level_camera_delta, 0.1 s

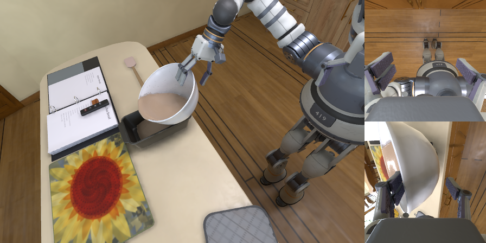R -31 483 533, -49 84 -22, 77 54 35, 87. L 299 366 288, -1 100 0, -44 0 90, 120. Camera 656, -11 80 59, 99 13 0

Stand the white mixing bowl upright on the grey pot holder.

R500504499499500502489 L500500500
